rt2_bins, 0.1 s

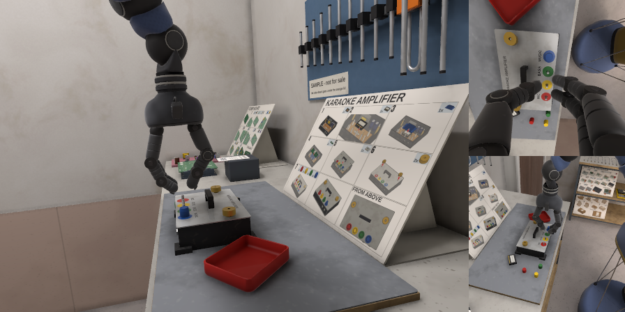R 580 -51 119, 1 1 -100, -96 26 0, 17, tips 0 -21 177, 15 19 178, -15 19 178. Base. Camera 419 -614 252, 45 88 -16, 88 -46 -7

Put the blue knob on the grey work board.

0 126 117 127 128 128 128 226 128 128 128 128 128 128 128 128 128 128 128 128
